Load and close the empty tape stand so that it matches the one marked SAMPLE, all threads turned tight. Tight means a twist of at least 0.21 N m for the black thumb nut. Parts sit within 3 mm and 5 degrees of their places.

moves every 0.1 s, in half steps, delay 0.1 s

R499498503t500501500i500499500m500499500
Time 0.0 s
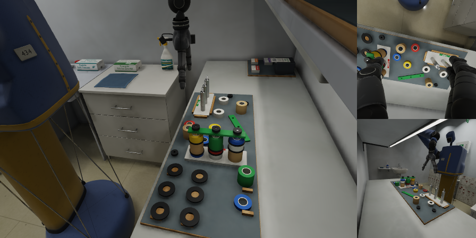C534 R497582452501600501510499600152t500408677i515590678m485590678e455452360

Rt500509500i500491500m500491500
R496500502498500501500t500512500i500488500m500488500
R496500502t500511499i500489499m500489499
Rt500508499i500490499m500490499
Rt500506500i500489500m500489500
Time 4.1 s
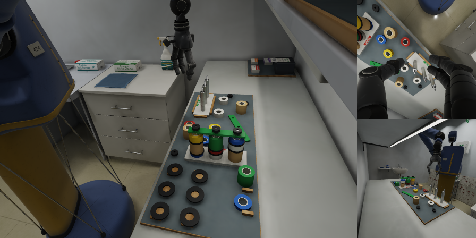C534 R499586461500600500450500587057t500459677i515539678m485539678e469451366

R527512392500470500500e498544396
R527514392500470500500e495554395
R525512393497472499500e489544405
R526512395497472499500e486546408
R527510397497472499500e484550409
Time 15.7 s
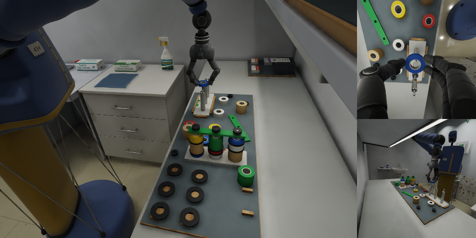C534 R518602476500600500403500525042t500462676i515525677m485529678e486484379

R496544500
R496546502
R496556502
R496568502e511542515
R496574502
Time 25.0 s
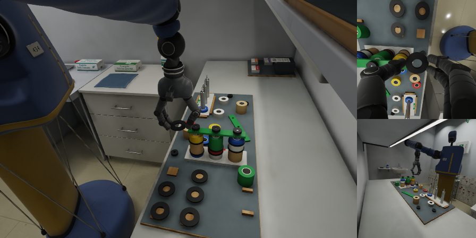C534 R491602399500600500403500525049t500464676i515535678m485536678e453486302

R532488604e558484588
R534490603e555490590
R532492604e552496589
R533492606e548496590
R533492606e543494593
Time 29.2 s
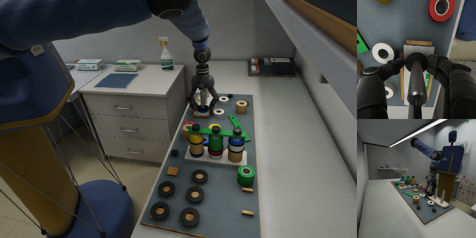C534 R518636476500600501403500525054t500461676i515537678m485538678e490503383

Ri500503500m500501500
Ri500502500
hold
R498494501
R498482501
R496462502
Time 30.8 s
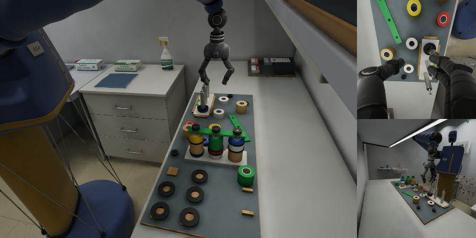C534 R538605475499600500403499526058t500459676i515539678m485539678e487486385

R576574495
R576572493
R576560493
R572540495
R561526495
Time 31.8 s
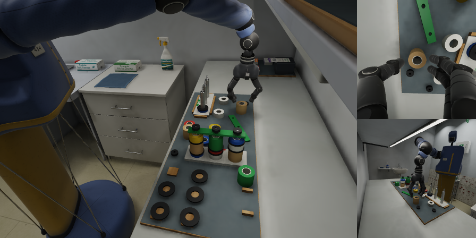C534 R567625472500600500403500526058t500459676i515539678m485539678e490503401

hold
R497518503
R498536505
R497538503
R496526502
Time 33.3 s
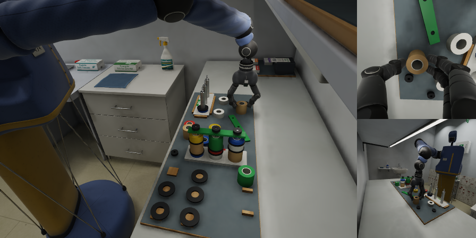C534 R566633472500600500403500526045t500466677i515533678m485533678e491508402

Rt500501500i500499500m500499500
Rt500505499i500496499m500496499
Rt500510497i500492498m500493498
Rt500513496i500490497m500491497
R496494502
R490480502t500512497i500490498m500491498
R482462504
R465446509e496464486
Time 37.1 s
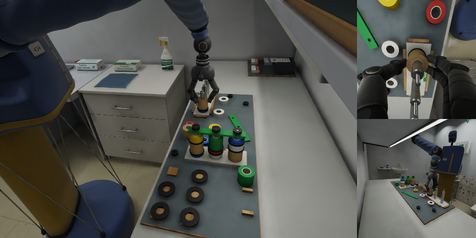C534 R518625477500600500403500526042t500467676i515532678m485532678e488492384

hold
Rt500509498i500492498m500493499
Rt500503499i500497499m500498499
Rt500499500i500501500m500501500
Rt500498500i500502500m500502500
Rt500497500i500503500m500503500
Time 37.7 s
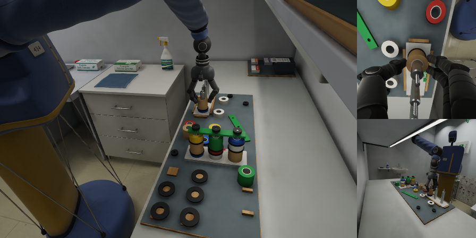C534 R518625477500600500403500526045t500466676i515533678m485533678e488492384

Rt500496500i500504500m500504500
Rt500491500i500508500m500509500
Rt500493500
hold
hold
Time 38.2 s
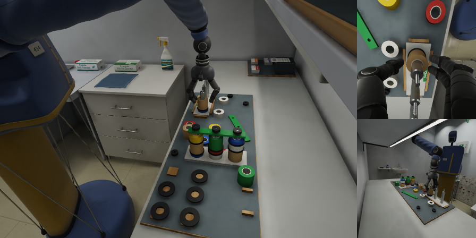C534 R518625477500600500403500526063t500457676i515542678m485542678e488492384

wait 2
R498492501
R497474499
R496454491
R495434469
R492426447e482452444
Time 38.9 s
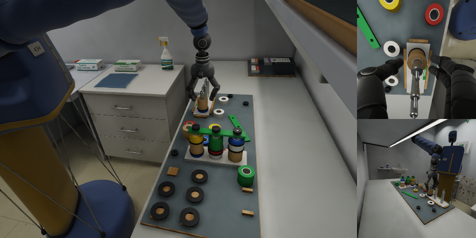C534 R518619475500600500403500526063t500457676i515542678m485542678e487487380

R489436424e478452429
R487450412e476468416
R488466403e477484407
R488476398e474488406
R487484396e472494407
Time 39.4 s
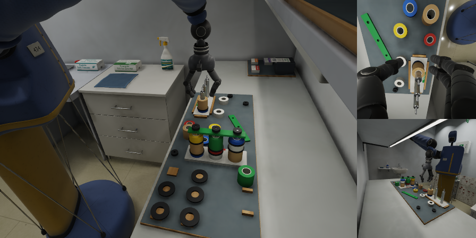C534 R516606453501600501403500526063t500457676i515542678m485542678e480478356

R485486397e469496409
R485486395e464496409
R486486395e461498410
R487486396e458502409
R485486395e455504413
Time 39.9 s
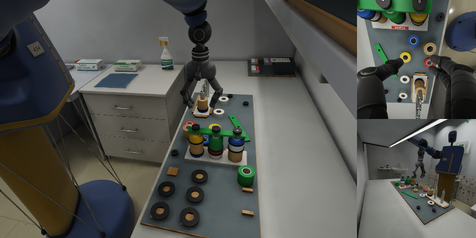C534 R512603424501600501403500526063t500457676i515542678m485542678e469476330

R486486395e451504414
R485488397e450508417
R487488396e447510419
R485494397e446514421
R485506397e447522425
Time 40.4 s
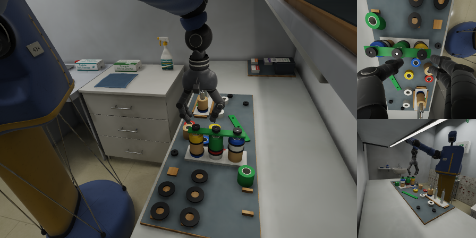C534 R509600395501600501403500526063t500457676i515542678m485542678e454478306

R487522401e452530431
R488548413e465542445
R490568432e479546461
R493586459e498548481
R496592482e513552494
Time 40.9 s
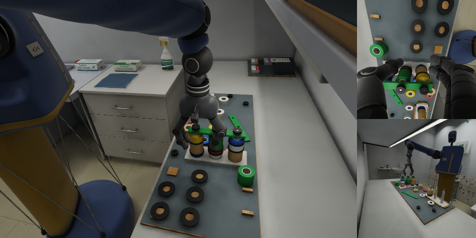C534 R506610374500600501403500526063t500457676i515542678m485542678e445485294

R496586495e518570496
R496574500e510580487
R496556500e506574489
R496540500e504548494
R497518503e504524500
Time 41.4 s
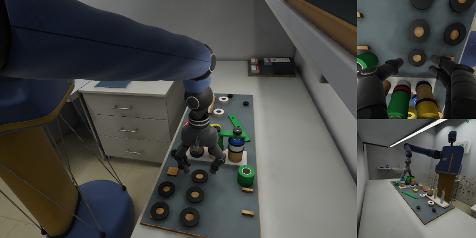C534 R506633371500600500403500526063t500457676i515542678m485542678e449504292

hold
hold
hold
R499512503500498500500
R500526504
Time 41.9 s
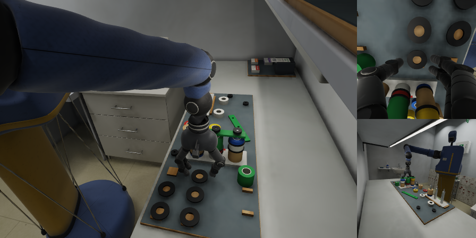C534 R506635371500600500403500526063t500457676i515542678m485542678e449505292

R497528503
R499518503e501524497
R496508502
hold
hold
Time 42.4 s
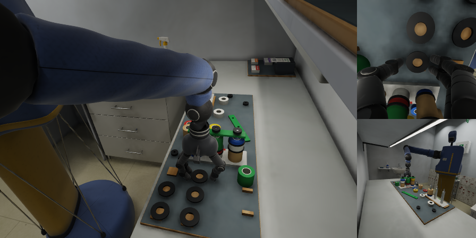C534 R506640372500600500403500525063t500456676i515542678m485542678e450508292

R498500501i500501500
Rt500504500i500496500m500496500
Rt500505500i500495500
Rm500495500
Rt500505500i500495500m500495500
Rt500505500i500495500m500495500
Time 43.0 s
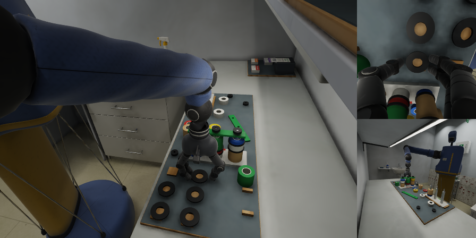C534 R506640372500600500403500525057t500459677i515538678m485539678e450509292

Rt500505500i500495500m500495500
Rt500505500i500495500m500495500
Rt500505500i500495500m500495500
Rt500501500i500499500m500495500
Rt500504499i500497499m500498499
Rt500508498i500495499m500496499
Rt500512497i500493498m500494498
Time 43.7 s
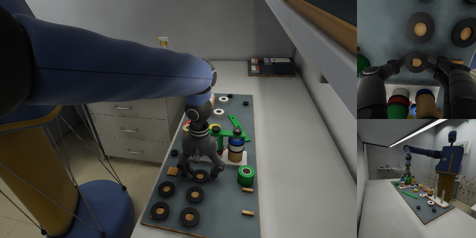C534 R506640372500600500403500525052t500460677i515534678m485534678e450508292

R496498502m500493499
R496478502i500493499
R498452501
R498420501
R497400503e483462490
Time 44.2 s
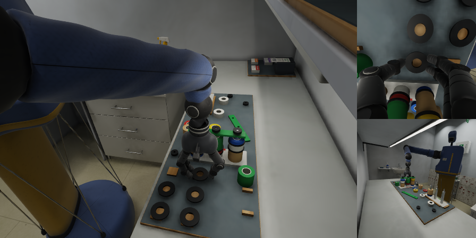C534 R506634371500600500403500525050t500462676i515534678m485534678e448505291

R499388507e484454494
R500388515e489452500
R502396539
R506408563e526452539
R510432587e544436566
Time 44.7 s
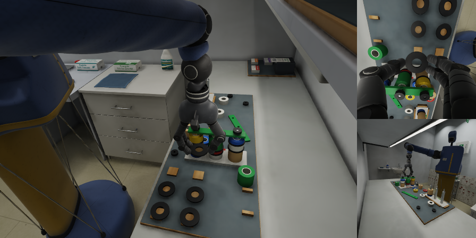C534 R507606377501600500403501525050t500462676i515534678m485534678e447492294

R511454604e552438580
R510476612e559462584
R508490612e560488581
R510500612e559494584
R510502613e556496587
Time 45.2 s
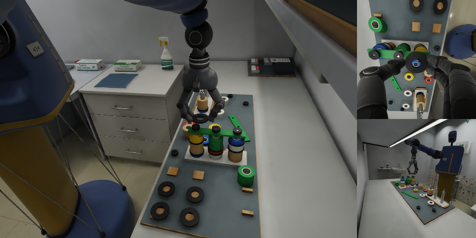C534 R510598401500600499403500525050t500462676i515534678m485534678e460482312

R509502616e553498590
R507502615e548502590
R509502614e545502594
R509502614
R510502613
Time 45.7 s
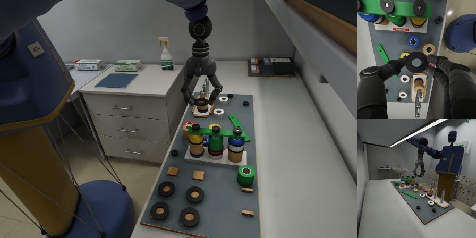C534 R513600435500600499403500525050t500462676i515534678m485534678e476480344

R510502613
R509504614e530508598
R509504610
R508504597
R506506583
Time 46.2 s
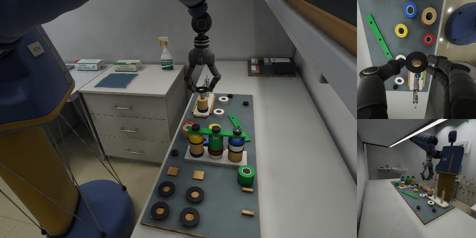C534 R517601465499600499403500525050t500462676i515534678m485534678e484482370

R504508564
R502508545
R500506524
hold
hold
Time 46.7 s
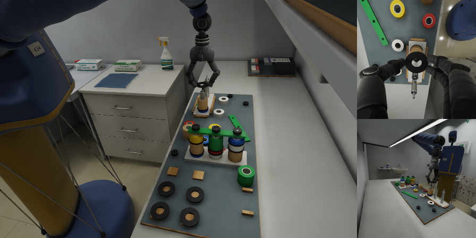C534 R518604477500600500403500525050t500462676i515534678m485534678e486485380

hold
R498518501e503512503
R498540501e507524506
R498548501499502498500e509532505
R498542501t500509499i500492498m500492498e508530503
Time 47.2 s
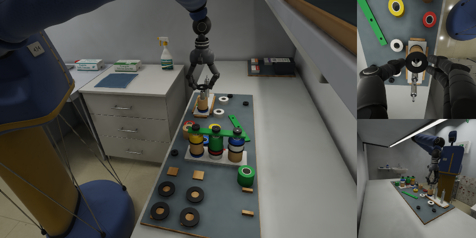C534 R518608477500600500403500525050t500462676i515534678m485534678e487487380

R496540502
R498540501
R498536501
R498526501
R498512501
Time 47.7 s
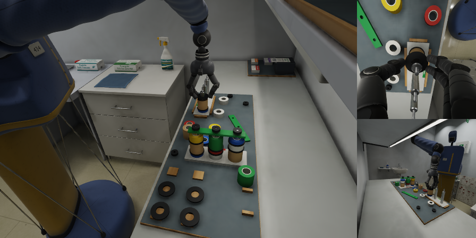C534 R518621477500600500403500526050t500462677i515534678m485534678e489495382

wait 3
Rt500505499i500496499m500496499
Rt500501500i500499500m500499500
Rt500498500i500502500m500502500
Rt500497500i500503500m500503500
Rt500497500i500503500m500503500
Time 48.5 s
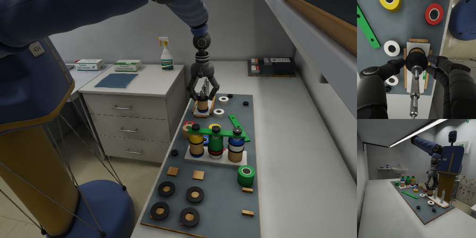C534 R518622477500600500403500526053t500460677i515535678m485535678e489495381

hold
Rt500501500i500503500m500502500
Rt500501500m500502500
hold
R496496502
R498484501
R499462498
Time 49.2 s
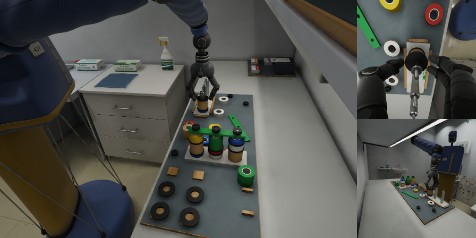C534 R518621477500600500403500526058t500459677i515539678m485539678e489495381

R500438491
R505418476e486452473
R510420452e483450455
R515438426e481464432
R520466406e483486420
